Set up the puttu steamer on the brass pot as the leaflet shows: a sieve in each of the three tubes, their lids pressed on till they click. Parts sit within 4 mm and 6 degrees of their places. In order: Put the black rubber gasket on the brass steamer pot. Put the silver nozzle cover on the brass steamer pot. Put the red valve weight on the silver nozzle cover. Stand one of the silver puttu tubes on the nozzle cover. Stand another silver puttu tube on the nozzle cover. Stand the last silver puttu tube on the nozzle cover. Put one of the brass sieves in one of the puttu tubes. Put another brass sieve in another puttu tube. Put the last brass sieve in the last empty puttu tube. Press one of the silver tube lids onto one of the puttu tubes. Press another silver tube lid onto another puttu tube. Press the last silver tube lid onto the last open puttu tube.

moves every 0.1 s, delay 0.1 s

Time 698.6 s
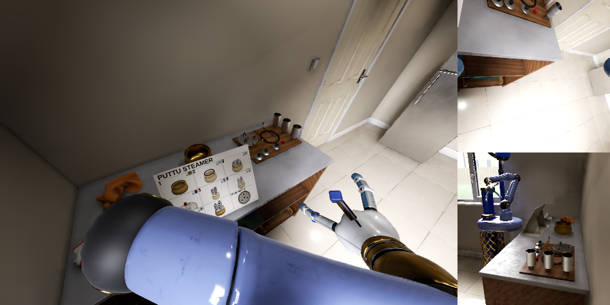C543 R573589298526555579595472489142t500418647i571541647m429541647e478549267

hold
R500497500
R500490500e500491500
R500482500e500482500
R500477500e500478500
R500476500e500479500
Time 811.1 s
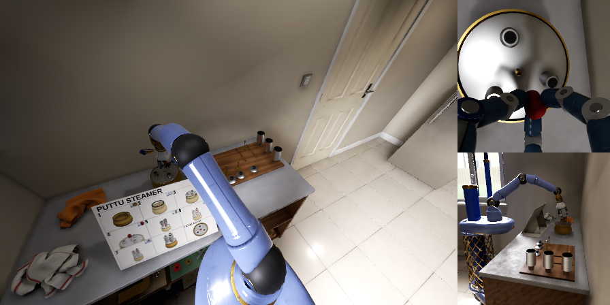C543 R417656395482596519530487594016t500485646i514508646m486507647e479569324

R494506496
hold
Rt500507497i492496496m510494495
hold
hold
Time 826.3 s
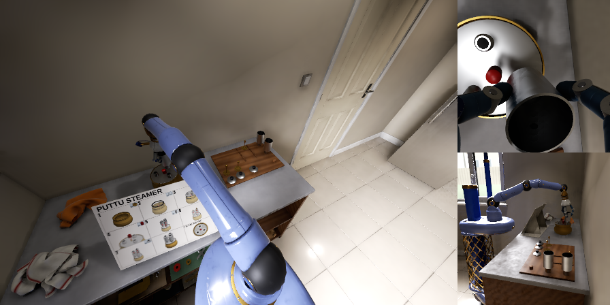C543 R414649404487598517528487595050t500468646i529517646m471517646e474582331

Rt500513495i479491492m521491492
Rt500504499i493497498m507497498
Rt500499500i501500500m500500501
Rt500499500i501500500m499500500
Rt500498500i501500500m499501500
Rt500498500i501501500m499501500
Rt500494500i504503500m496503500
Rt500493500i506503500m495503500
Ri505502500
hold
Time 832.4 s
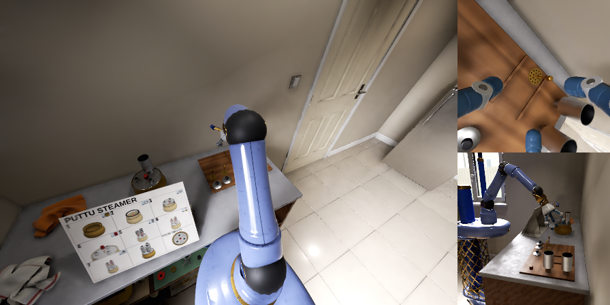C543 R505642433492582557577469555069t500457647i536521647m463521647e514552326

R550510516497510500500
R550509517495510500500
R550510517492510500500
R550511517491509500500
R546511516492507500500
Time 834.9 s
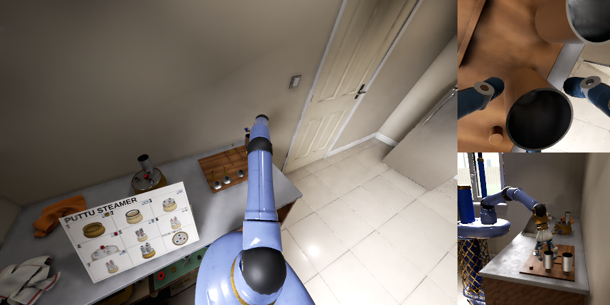C543 R552671450504596528591485538065t500460647i535520647m465520647e532594355

Rt500505500i496498500m505497500
R500500500500499500500t500505500i496498500m505497500
R500500500500499500500t500501500i496498500m505497500
R500500500500498500500t500504499i495497499m506497498
Rt500512496i486492495m515491494
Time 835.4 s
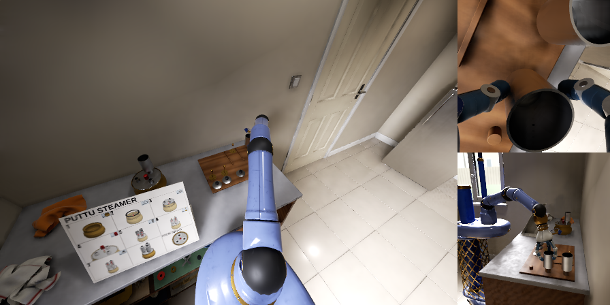C543 R552671450504596528590485540054t500465647i531518647m470517647e532594355

R500500500500499501500t500520493i477487490m523486489
R500500499500499501500t500521492i475486489m525485488
R500499499500498500500
R500498500i477487490
R500491500
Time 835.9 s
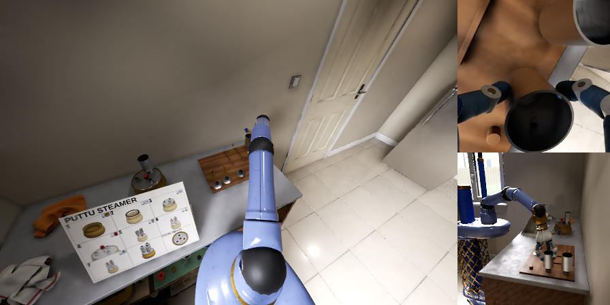C543 R552672450502596528589485543051t500466646i529516646m472517646e533594355

R500482500
R499475500500501500500
R499474500500502500500
R498481499500503500500
R495489497501504500500
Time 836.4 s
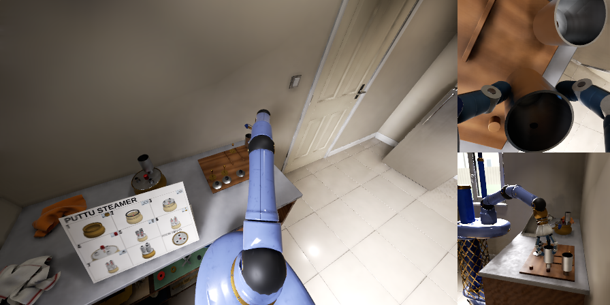C543 R552662450503596528590485542051t500467646i529516646m472517646e533591354

R486492494502502500500
R475491489504499500500
R463488483508496500500
R455486479512494500500
R451485477514493500500m524484488
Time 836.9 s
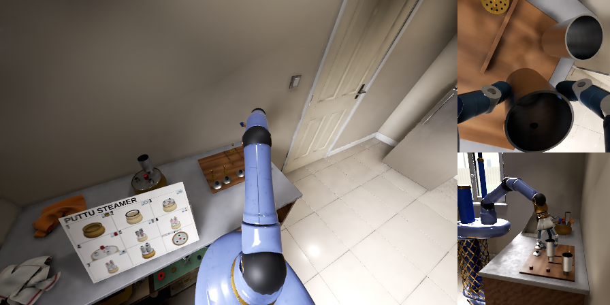C543 R542657446503594535590482540050t500467646i529516646m472517646e525575347

R450486476514493500500
R451487476512492500500
R451487477509492500500
R451487479504491500500
R450487479501491501500
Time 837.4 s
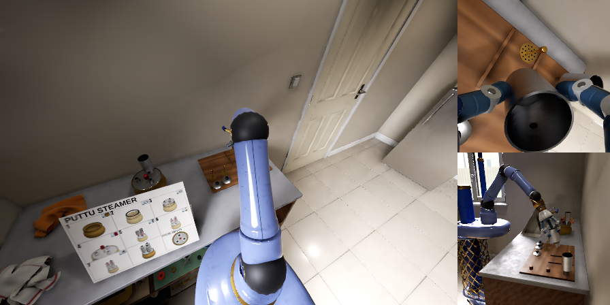C543 R515649435496582557584472547050t500467646i529516646m472516646e516555329

R451487480500490501500
R452486479500490500500
R452487479499490500500
R450487480499490500500
R451488480498490500500
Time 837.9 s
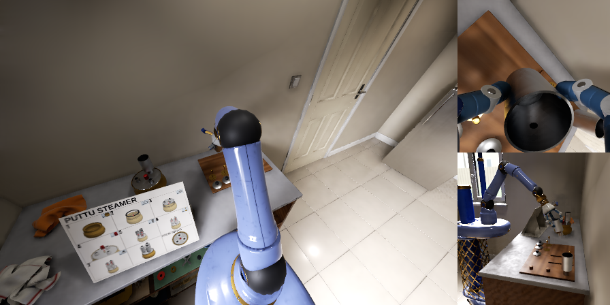C543 R488642424486582556574471561050t500467646i529516646m472516646e509549319

R451489479497490500500
R450489479496490501500
R450489480496490501500
R450491480496491500500m523483488
R450493480497491500500
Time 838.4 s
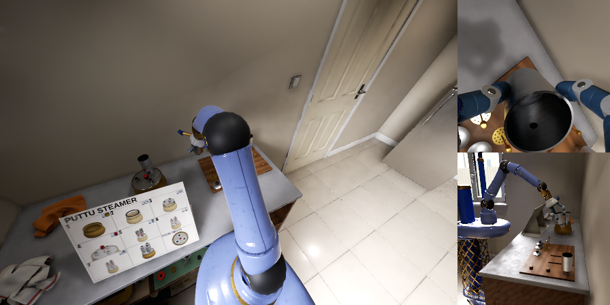C543 R460636412476584548561475575050t500467646i529516646m472516646e502547313

R452496481498493500500
R458499482499495501500
R469503487500496501500
R481505492501497500500
R491504496
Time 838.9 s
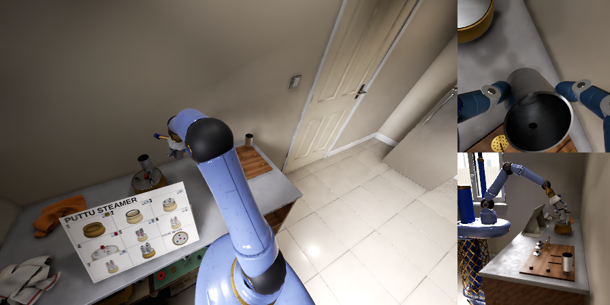C543 R437635403471586542552477582050t500466646i528516646m471516646e494549312

hold
R501499500500500501500
R501499500
hold
B499507501
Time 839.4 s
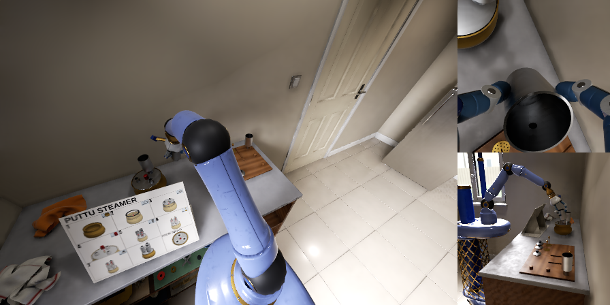C543 R434636402470585542551477583050t500466646i528516646m471516646e493550311

B499518502
B498526502
B498527502
B499521502
B499511501
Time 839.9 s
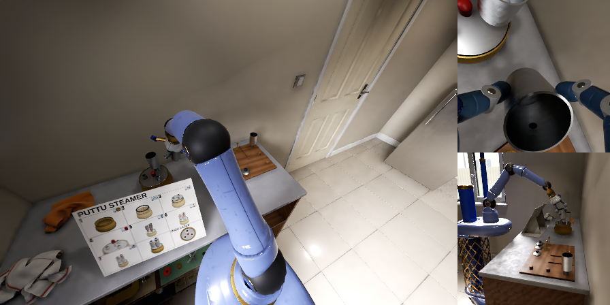C543 R434636402470585542551477583050t500466646i528516646m471516646e493550312

hold
Ri479486490m524484488
hold
hold
R499496494500499500500
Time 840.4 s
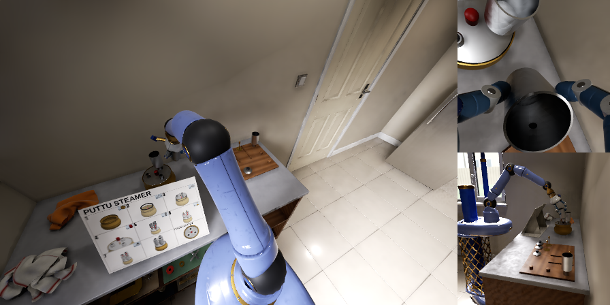C543 R434636402470585542551477583050t500466646i528516646m471516646e493550311

R496492486500498499500
R489491475500497499500
R482493467500495500500
R474497465499492499500
R466500468498491499500
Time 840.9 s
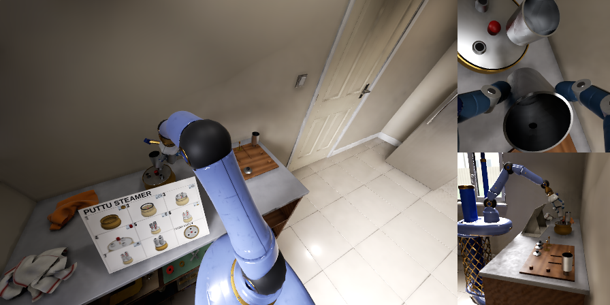C543 R429633392468585541547477585050t500466646i528516646m471516646e494547305

R460502477498491498500
R460504485498492497500
R467504493498494497500
R475503499498496497500
R478502503496496496500
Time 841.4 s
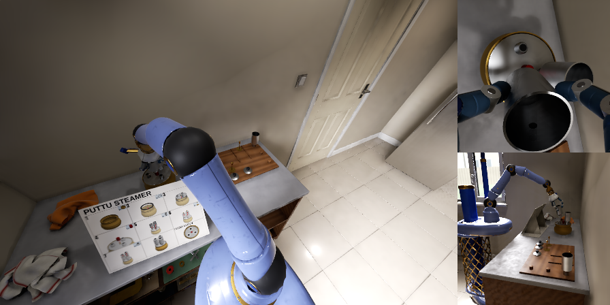C543 R410635381467589533533478592050t500466646i528516646m471516646e485551305

R476503505495496494500
R473505509493497491500
R473506511493497490500
R479508511495497493500
R486507509497498497500
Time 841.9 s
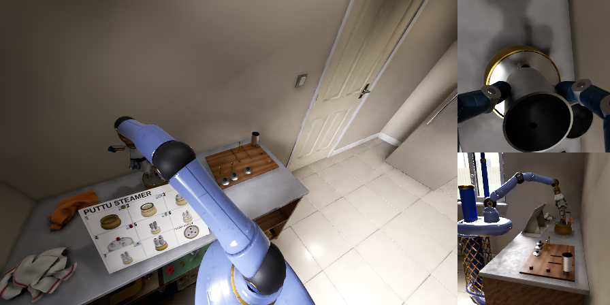C543 R397637384479595521524484596050t500466646i528516646m471516646e471569316

R493503505
R498501502500500500500
R500499500
hold
hold
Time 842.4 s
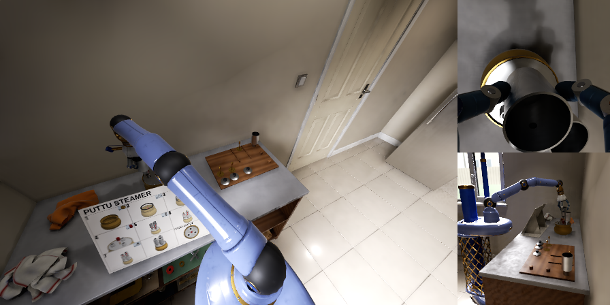C543 R393640386482597518522486597050t500466646i528516646m471516646e466580320

hold
R499504501499500499500
R498508501498500498500
R498511501498500498500
R500511500
R500510500
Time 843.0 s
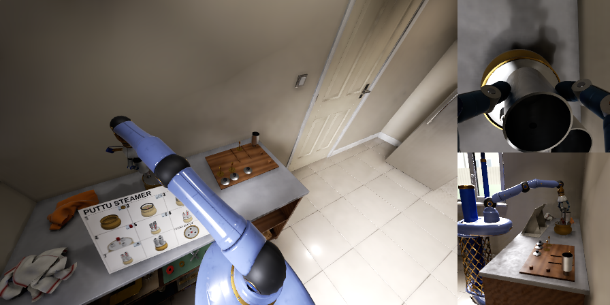C543 R393643386484597516522488597050t500466646i528516646m471516646e464586322

R500510500499500500500
R500511500
R500510501
R500505500
hold
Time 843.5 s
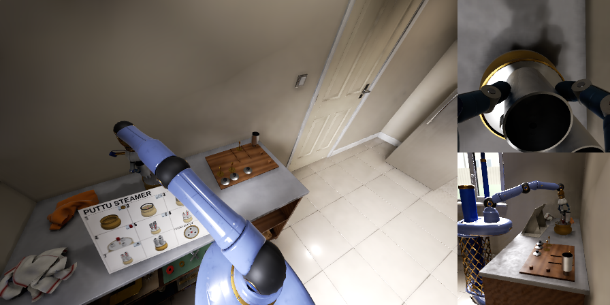C543 R393648386484598515522489597050t500466646i528516646m471516646e464588323

hold
R500500500500500499500t500510497i489493496m513492495
Rt500501500i499500500m501500500
R500500500500500500500t500499500i501500500m499500500
Rt500499500i501501500m499501500
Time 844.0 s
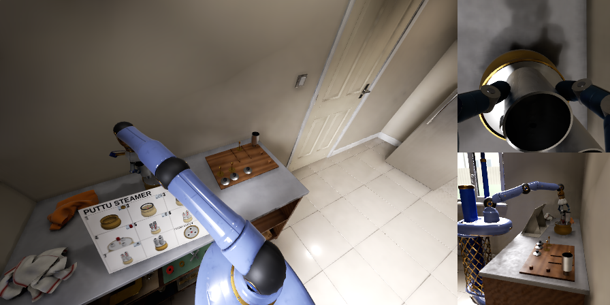C543 R393649386485598515521489597052t500465646i529516646m471516646e464589323

Rt500498500i501501500m498501500
Rt500498500i502501500m498501500
Rt500494500i505503500m494503500
Ri505503500m495503500
Rt500497500
Rt500499500
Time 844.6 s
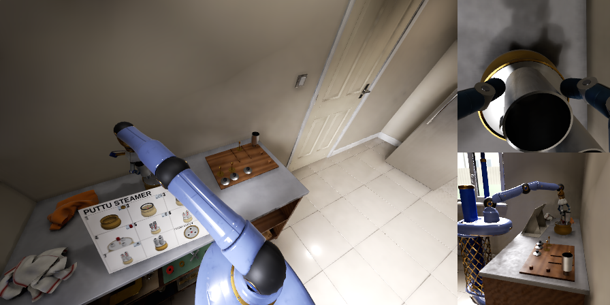C543 R393649386485598515521489597064t500459646i534519646m465519647e464588323

R500492500i501501501m499501500
R500480500
R500473500
R501474500
R504478503502501502500t500499500i500501500
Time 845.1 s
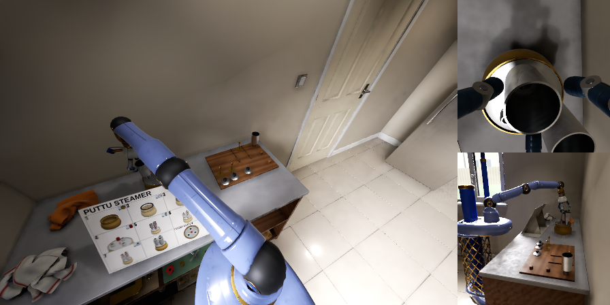C543 R393642386484598515521489597068t500458646i537521647m464521647e463590324

R510481506505502505500
R518482507507502508500
R525486511510503511500
R529491514511504512500
R530494514511504511500
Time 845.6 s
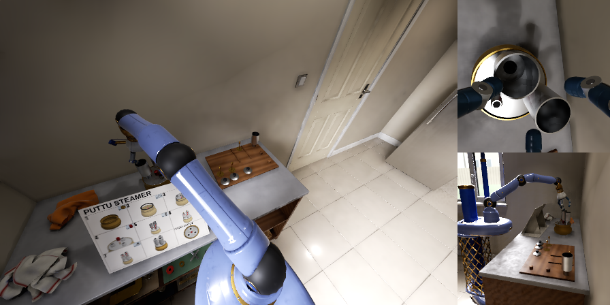C543 R399632390474593525527481595069t500457646i536522647m464521647e473568317

R527497513509504508500
R524499512505504505500
R525500514503504503500
R533501520502506502500
R541504525501508500500
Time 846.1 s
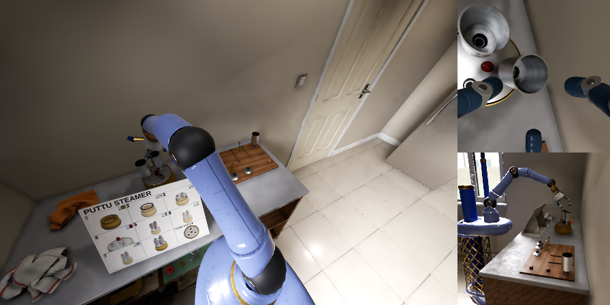C543 R413631398464584540537473589069t500457646i536522647m464521647e486554312

R546506527500509499500
R546508528499510498500
R544510527499509498500
R538512523499507499500
R528512516500504500500
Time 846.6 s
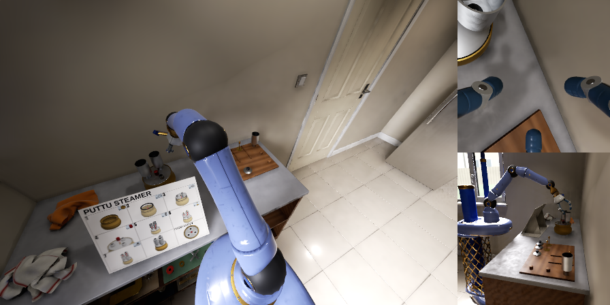C543 R435634411471585545549473583069t500457646i536522647m464521647e492554317

R516510509501502500500
R507506504
hold
hold
hold
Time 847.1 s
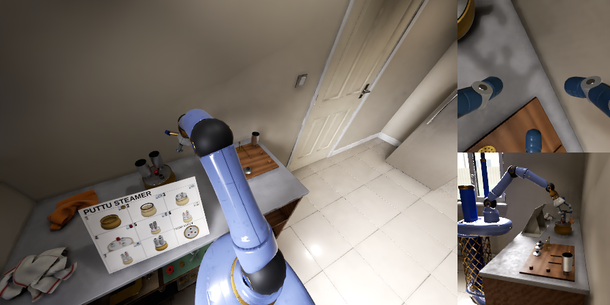C543 R445639418474585547554472580069t500457646i536522647m464521647e494554320

B500496500
B500488500
B500478500
B500468500
B501460500
